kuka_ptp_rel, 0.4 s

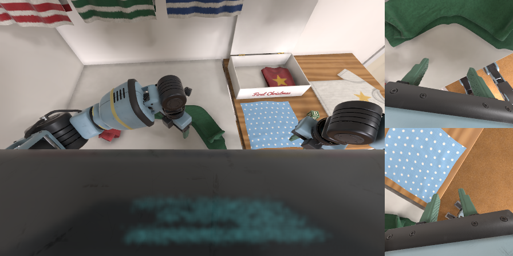R joints 71 80 -75 139 55 -84 104, 329 -364 263, 19 -17 -97, -67 -74 0, 40. L joints 71 21 -72 104 55 -102 32, 411 60 213, 2 2 -100, -68 -73 -3, 82. Torso joints 469. Base. Head 0 62. Camera 137 0 728, 47 0 -88, 0 -100 0

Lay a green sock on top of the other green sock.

R: PTP_REL {A1 -1.15, A2 5.59, A3 -0.30, A4 3.51, A5 -4.94, A6 2.81, A7 -2.39}
L: PTP_REL {A1 0.86, A2 -12.68, A3 -4.89, A4 -9.20, A5 -4.09, A6 0.85, A7 -2.65}
